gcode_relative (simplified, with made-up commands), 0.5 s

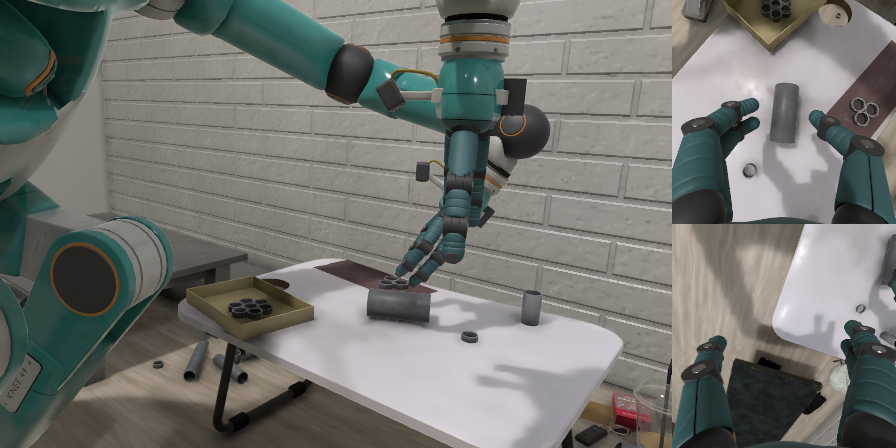R 558 106 459, 0 0 -100, 0 100 0, 126, tips 0 -75 146, 12 74 147, -12 74 147. L 489 348 346, -56 -6 -83, -13 99 2, 55, tips 0 37 146, 12 -35 146, -12 -35 146. Camera 572 -382 560, -26 94 -21, 96 27 3

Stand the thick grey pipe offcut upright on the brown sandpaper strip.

T1 G91 G1 X0.0 Y-0.1 Z0.0
T2 G91 G1 X9.4 Y2.0 Z-11.2 A-0.9 B1.1 C-2.2 S55.0
